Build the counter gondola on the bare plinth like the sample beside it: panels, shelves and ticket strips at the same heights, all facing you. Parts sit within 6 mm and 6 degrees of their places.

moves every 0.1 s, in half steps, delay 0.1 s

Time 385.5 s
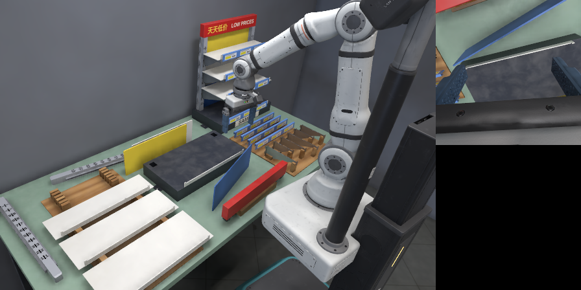C535 R531663512500600500419500441110e593550468

hold
R506500506
R515498518499500503500
R530496538496504508500
R545496559492506515460
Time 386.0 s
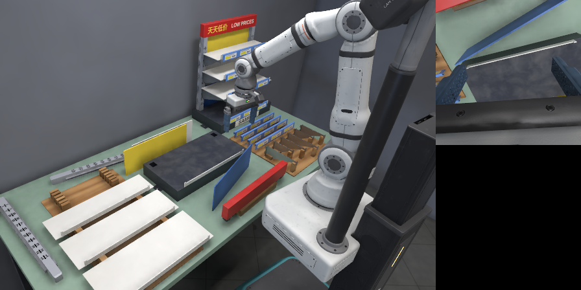C535 R534663515498600499419498441110e594550468

R555494574490512527460
R556490584488516538460
R552486590488522551460
R545484597493524559460
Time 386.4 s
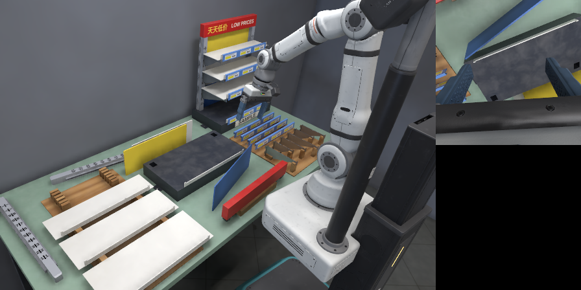C535 R545661531473596492417472452085e599550471

R544482605500528563500
R546482611509530564500
R549486619519532563500
R554492623529534560500
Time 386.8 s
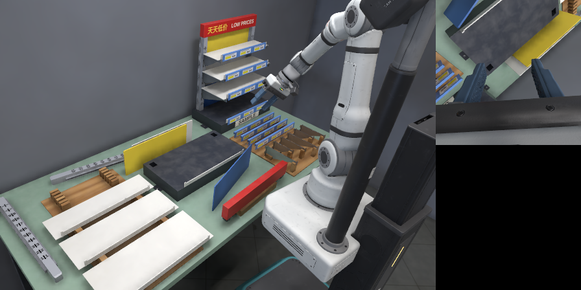C535 R555658553433574505429439465054e604551482

R558496626536536555500
R561500625539538552500
R566510621541538547500
R571520617541538541500
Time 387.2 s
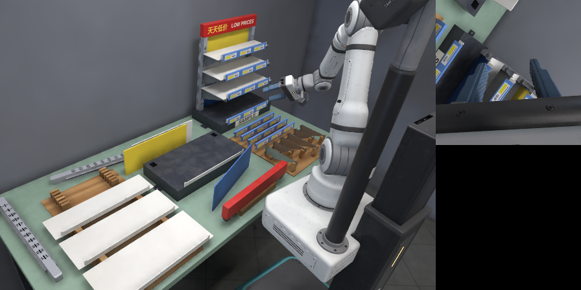C535 R568658578418540540445425463054e611558501

R568534606534532533500
R559544592527524525500
R544544567518516515500
R527536543511510507500
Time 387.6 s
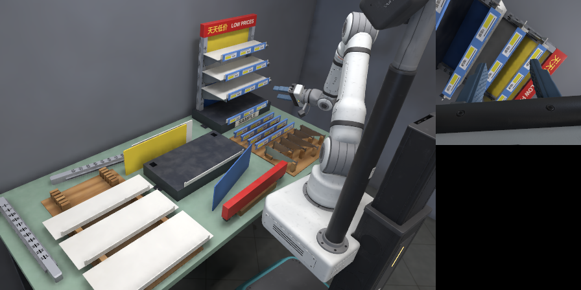C535 R581666597422516560452423458054e619572521

R512520521505504503500
hold
R499502503
hold
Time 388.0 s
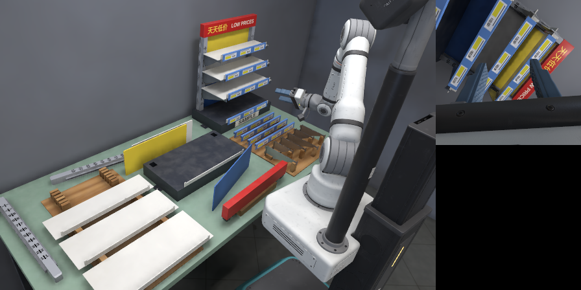C535 R582669600423514562452424457054e620576525

hold
R499498498
R499490498e500490500
R500476500e500476500
R500460500e500462500
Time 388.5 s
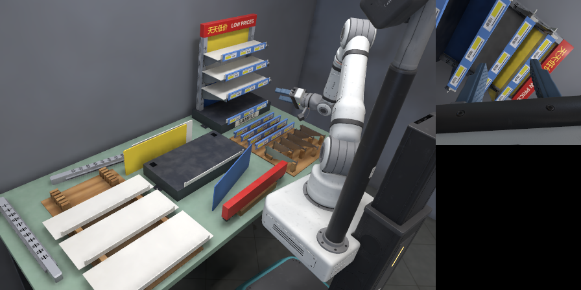C535 R582667600423514562452424457054e620574525

R500448500e498450494
R500442500e499448492
R500450500e499452496
R500454500e500456500
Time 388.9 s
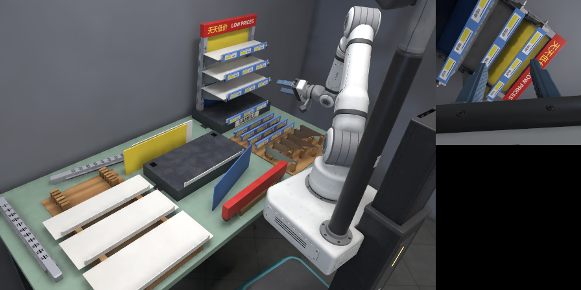C535 R582656600422514562452424457054e620564524

R500458500e501458502
R500456500e501458502
R500458500e501458502
R500456500e501456502
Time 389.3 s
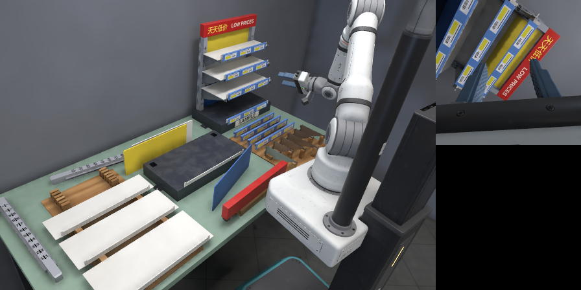C535 R582647600422514562452424457054e620555524

R500464500e502460506
R500476500e501472510
R500492500
hold
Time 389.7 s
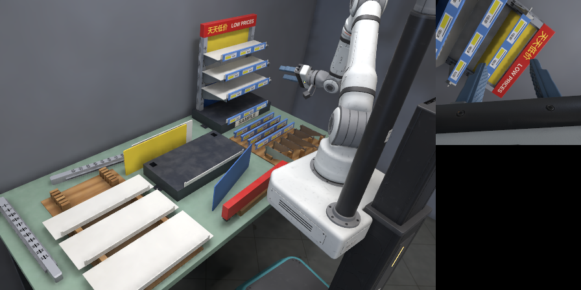C535 R582642600422514562452424457054e620549525

hold
hold
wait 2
B500500505
B500500515
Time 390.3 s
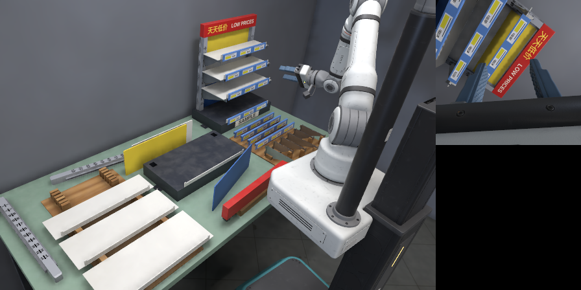C535 R582642600422514562452424457054e620549525

B500500530
R497500499 B500500547
R496500499 B500500562
B500501577
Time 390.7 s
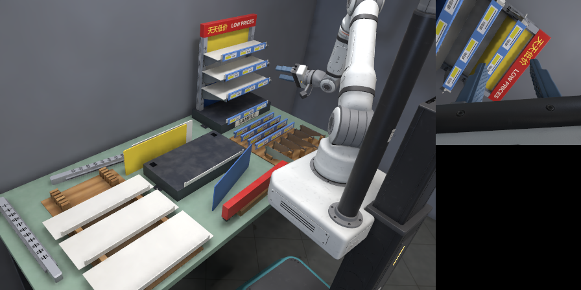C535 R574642598419514557455424454054e614549526

R497498499 B500501589
R497498499500498500500 B500502601
B500503610
B500504615
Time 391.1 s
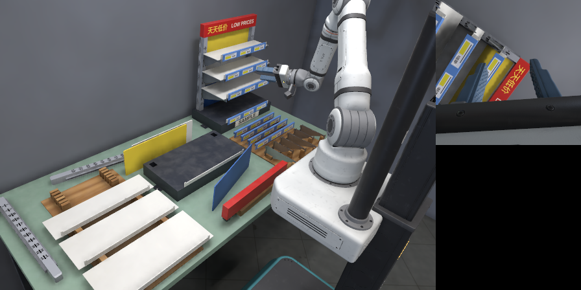C535 R549642588410514542463424447054e601549525

B500505618
R499500498 B501507615
B501508611
B499509607
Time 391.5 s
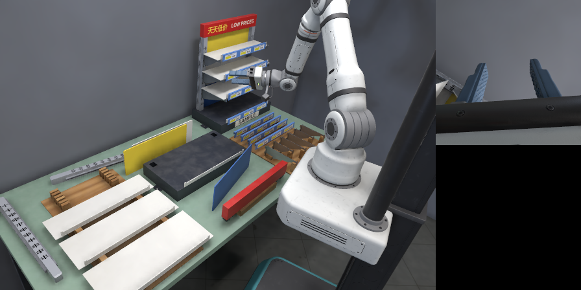C535 R517642570403514520477424440054e583549520

B500511599
R501500502 B500513588
B501514577
B501515564
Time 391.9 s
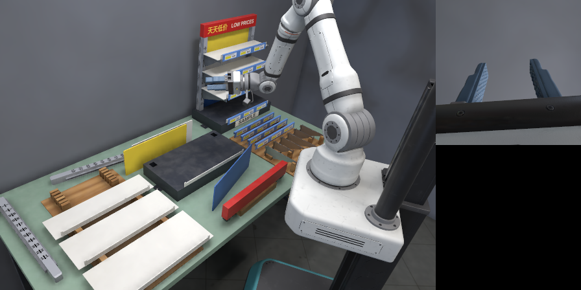C535 R496642550401514501488424436054e571549514

R503500501 B503516548
hold
R506498504 B506516518
R503498503500502500500 B512517510
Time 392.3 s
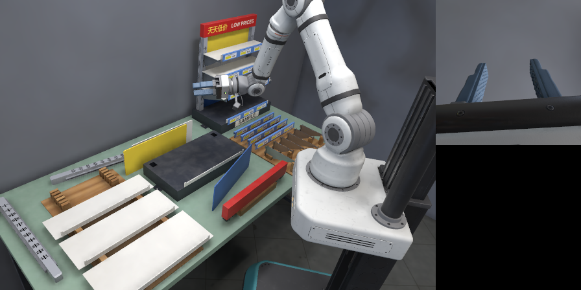C535 R488642539401514492495424436054e565549510

R498500501 B521517504
B528515494
B535515489
B541514488
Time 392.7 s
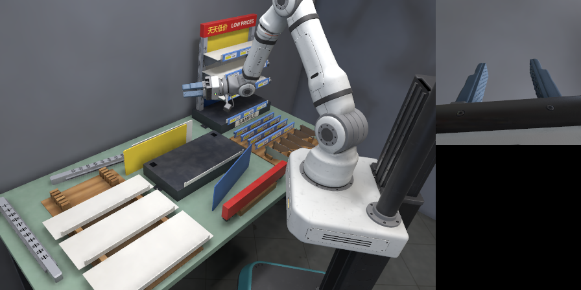C535 R476642535402514488497424436054e553549510

B546513488
B550513489
B553512489
B555512489
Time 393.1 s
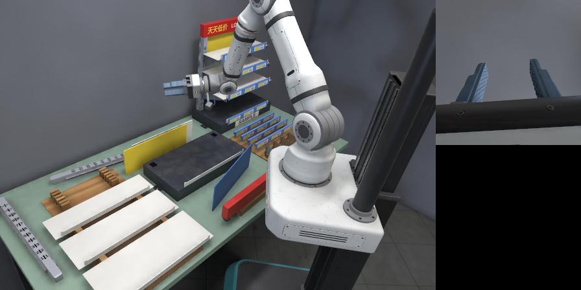C535 R456642535402514486498424435054e534549511

B555511489
B554511489
B552510490
B548510489
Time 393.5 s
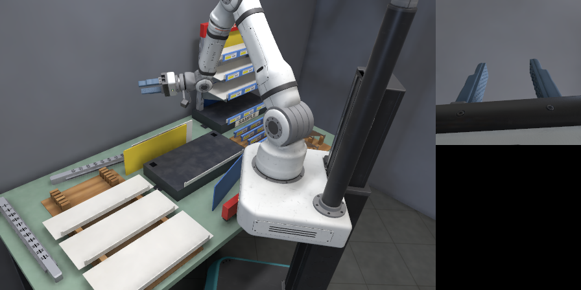C535 R434642536402514485499424435054e512549513

B542510488
B536510487
B530510487
B522510486
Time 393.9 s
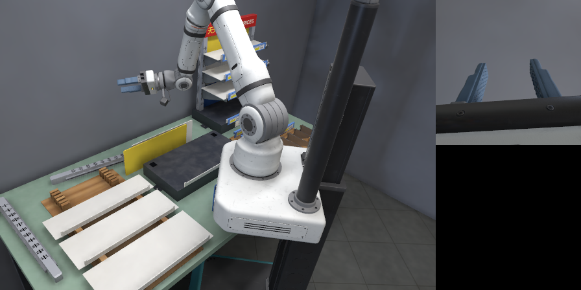C535 R417642536402514483500424435054e497549514

B513510484
hold
hold
hold
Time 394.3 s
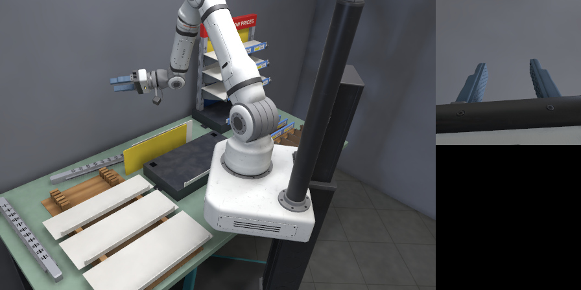C535 R415642538402514485499424435054e495549515

hold
hold
hold
hold
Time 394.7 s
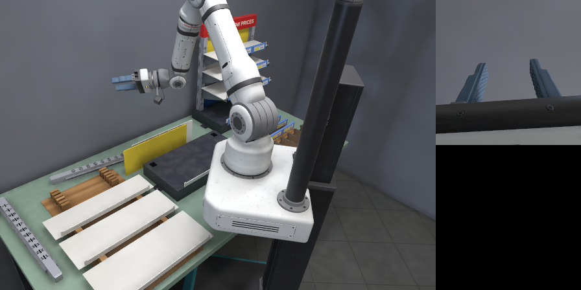C535 R415642539402514485499424435054e495549515

hold
R492514501504496499500 B500500500
R484530503509492495500
R474560505518484490500
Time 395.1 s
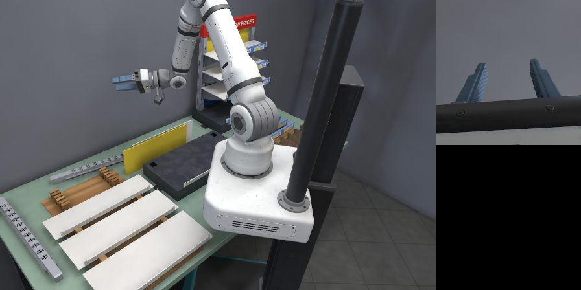C535 R414644539402515484499425434054e494551517

R467582503526476485500
R467608503537468479500
R472618505547462478500
R479624507554458478500
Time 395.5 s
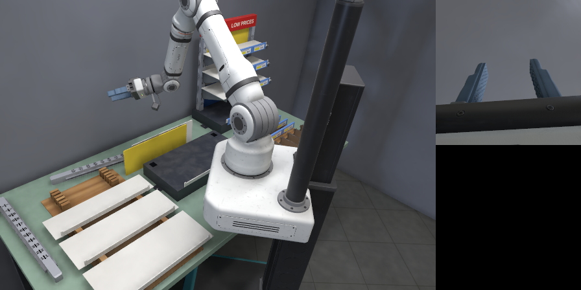C535 R408662539409531471505440420054e486562523

R484626508554456479500
R492628507552456480500
R496628508552454480500
R500628506551454483500
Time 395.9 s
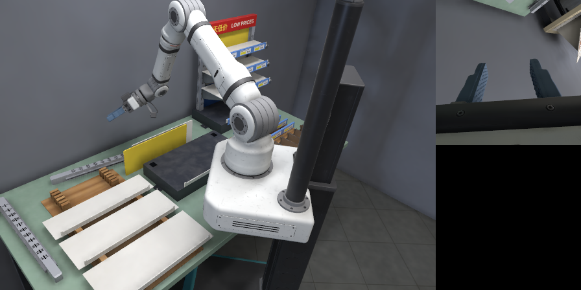C535 R405688541426555461526470408054e478576528

R500626506548454486500
R502618506540460488500
R501604504533466491500
R500578500521476493500
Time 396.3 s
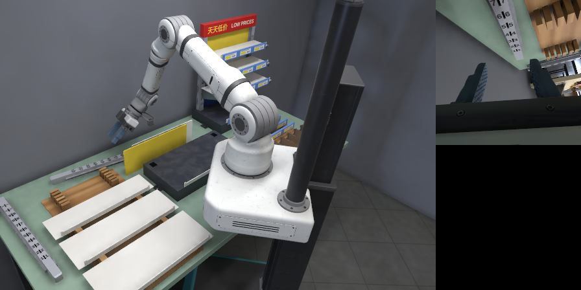C535 R405712542444573461552494415054e471591529

R499552496513486496500
R499524498
hold
hold
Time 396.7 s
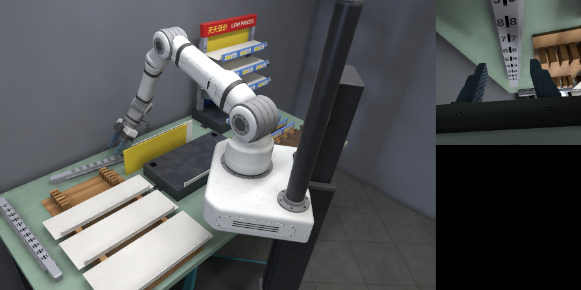C535 R405722542450578462560500420054e468596529

R500500500
hold
R499504498
R497512497
R493524492
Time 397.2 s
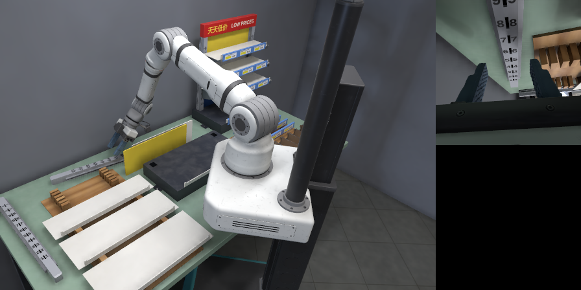C535 R405722542450578462560500420054e468596529

R490538489
R490544489
R490546491
R493538492
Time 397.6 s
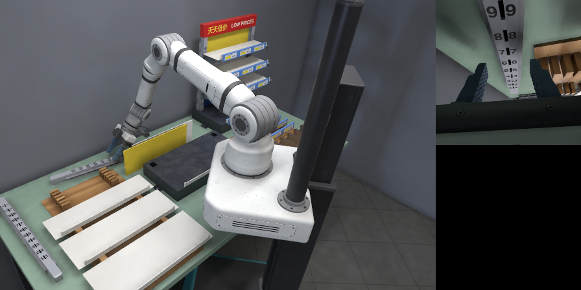C535 R403730540450578462559499420054e465604529

R496528495
R499516498500500500460
R498506501500500500460
R500500500499502498460
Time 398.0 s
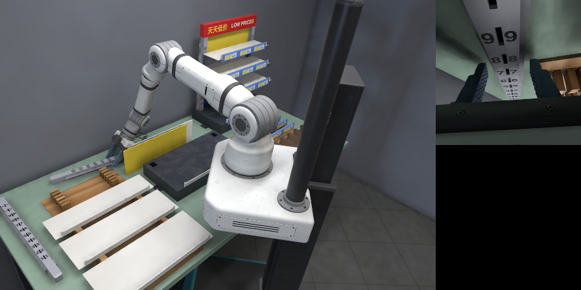C535 R403735539450578462560500420054e465608529

hold
R500498500500500500460
R500500500500500500462
hold
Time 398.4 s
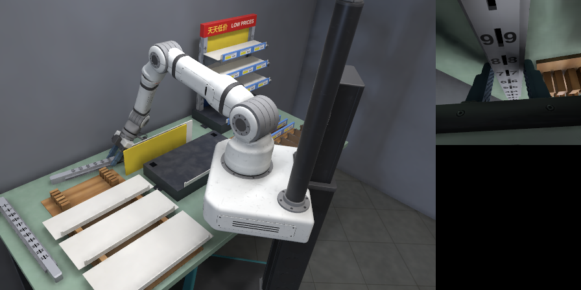C535 R403735539450578463559499419038e464607529

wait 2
R500494500
R500486500
R499466503
R498446507503498501500
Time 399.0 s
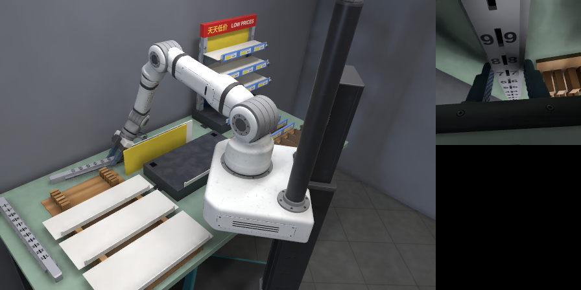C535 R403734539451579463559499419038e465605528

R499420517506496500500
R503402528512494498500
R515392545519490494500
R529396560528484488500
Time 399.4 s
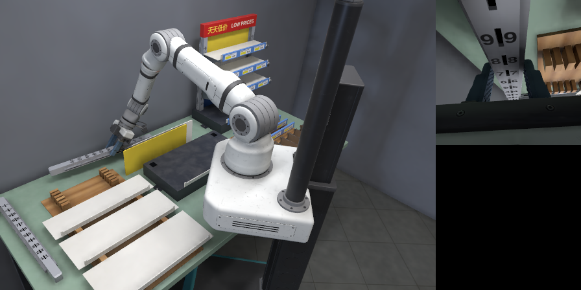C535 R403718543453582467561503421038e468589526

R546406573534482482500
R557418582539484478500
R568424589541486478500
R572428594544488479500
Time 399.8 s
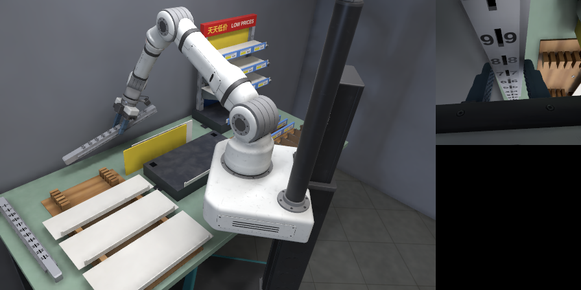C535 R413700558468593484571512431038e475573523

R577426596544488481500
R579424596543488483500
R583418594544488485500
R583416590542486488500
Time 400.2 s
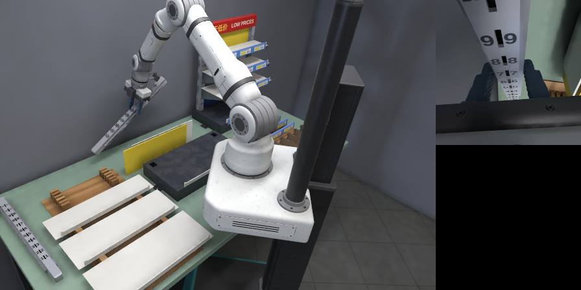C535 R428685577482598511579521443038e484560520

R582418580541482490500
R581420570538478493500
R579424560534474495500
R580428549532468495500
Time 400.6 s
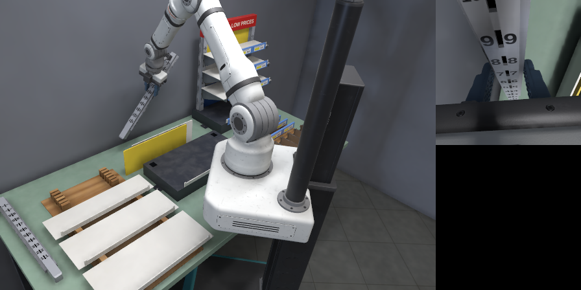C535 R444669592485592535588529461038e495549516

R579434541532464494500
R579438534532462494500
R580442530533462491500
R581448527535462490500
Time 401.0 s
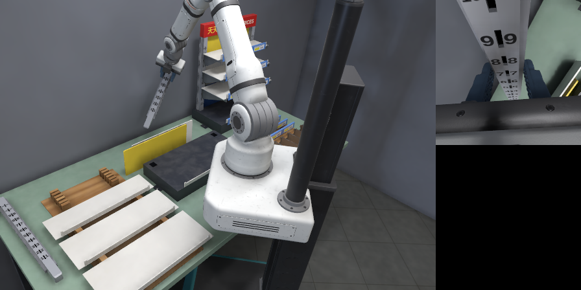C535 R460656600478584550595530492038e508541511

R586450528537460485500
R592452528542460481500
R596454522546458480500
R597460513547454478500
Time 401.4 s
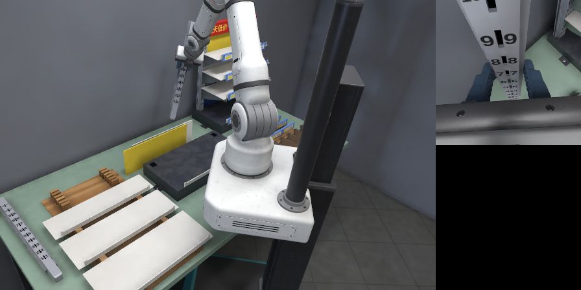C535 R478646606471571564595517525038e519535508

R590476493539448478500
R585496471530446483500
R584526448516450490500
R584552438501460496500
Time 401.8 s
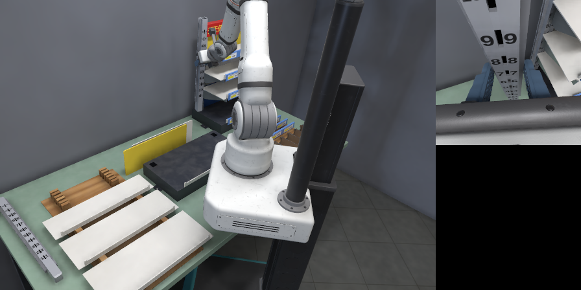C535 R497642604454558568580494559038e532534508

R575568441491474499500
R560570454485486501500
R538558470488496502500
R521540482492500501500
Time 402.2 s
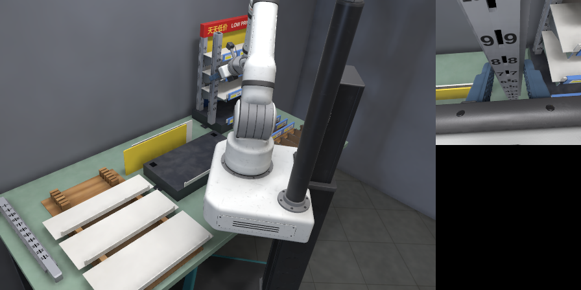C535 R511655592444562555570498572038e540538514

R508520491496500499500
hold
hold
hold
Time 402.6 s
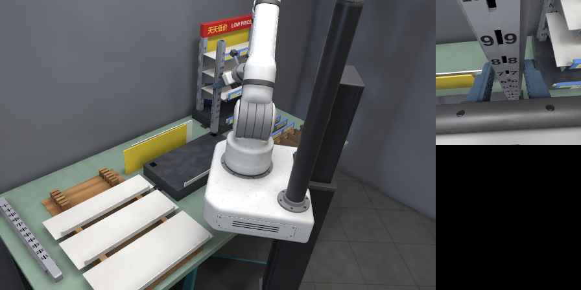C535 R512659591444563554569500572038e541539516

hold
R500500500
R503502501
R503506501
R500510500
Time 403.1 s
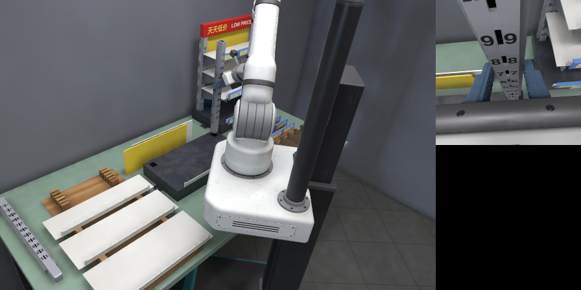C535 R513660591444563554570500572038e541540517

R500518500500502500500
R500526500
R500536500
R500544500
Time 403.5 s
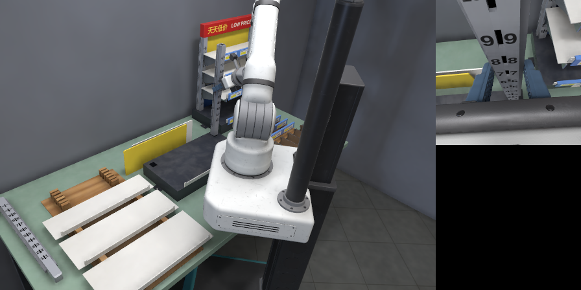C535 R512665591445563554570501571038e541543521

R500550500500500500500
R502548499
R501536497
R499520498
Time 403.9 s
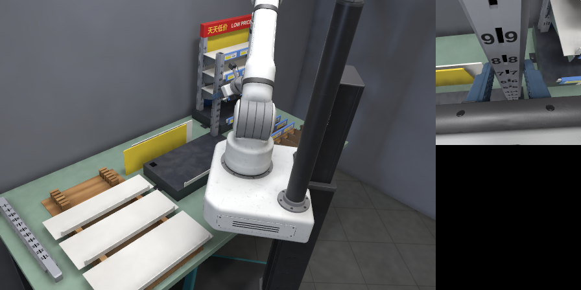C535 R513674591444563554570501571038e542549528

R499508498
hold
hold
hold
R500500500498500501521
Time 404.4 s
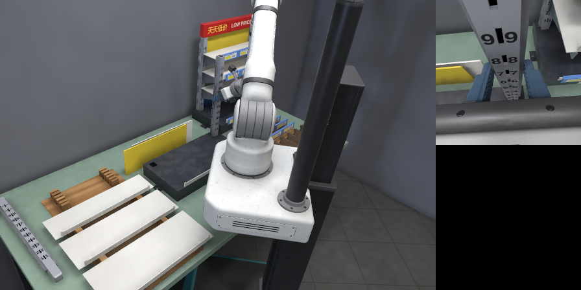C535 R513675591444563554570500571038e542550529

hold
hold
hold
hold
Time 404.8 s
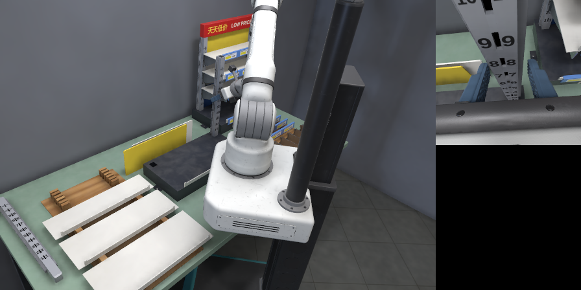C535 R513676591444563554570501571057e542550529

hold
hold
hold
hold
